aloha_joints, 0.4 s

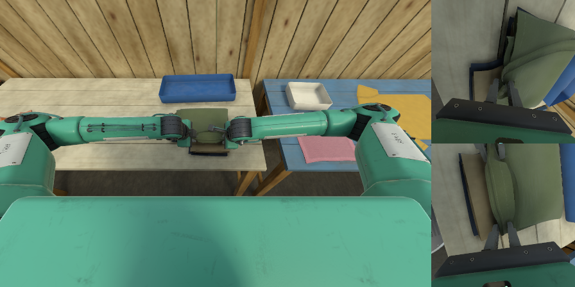R joints 72 33 -99 120 -138 71 3, 506 -44 862, 41 20 -89, 91 0 41, 20. L joints 69 43 -95 122 43 -67 -5, 515 108 862, 40 -21 -89, 91 0 41, 20. Torso joints 660. Base. Head 0 58. Camera 124 1 1437, 53 0 -85, 0 -100 0
[1.205, 0.754, -1.664, 2.131, 0.747, -1.172, -0.084, 0.19, 1.248, 0.576, -1.720, 2.092, -2.417, 1.241, 0.056, 0.18, 0.660, 0.000, 0.000, 0.000, 0.000, 1.011]

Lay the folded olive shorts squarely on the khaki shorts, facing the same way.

[1.247, 0.737, -1.639, 2.061, 0.943, -1.171, -0.173, 0.51, 1.284, 0.568, -1.684, 2.022, -2.219, 1.222, -0.038, 0.51, 0.660, 0.000, 0.000, 0.000, -0.001, 1.009]
